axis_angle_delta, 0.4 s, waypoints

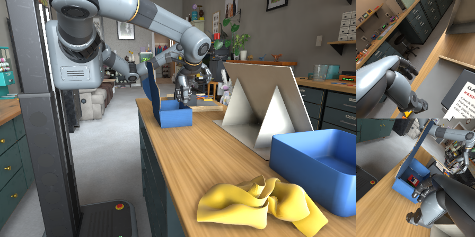R 421 -255 938, 1 1 -100, 4 100 1, 37, tips 16 20 124, 26 73 124, 6 73 124, -15 73 121. L 668 224 947, 0 -2 -100, -87 50 -1, 64, tips 17 -6 124, 27 -87 125, 6 -87 124, -13 -40 67. Base. Camera 194 -1040 1096, 25 93 -27, 97 -26 -1

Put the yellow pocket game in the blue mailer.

right position: 0.0 0.0 0.0; gripper: 3.7; thumb: 0.1 0.0 -0.1; index: 0.0 0.0 0.0; middle: 0.0 0.0 0.0; ring: 0.0 -0.1 0.0
left position: 5.8 6.7 -1.7; rotation: 0.03 -0.02 1.00 17.3; gripper: 6.4; thumb: 0.0 0.0 0.0; index: 0.0 0.0 0.0; middle: 0.0 0.0 0.0; ring: 0.0 0.0 0.0
base: 0.0 0.0 0.0
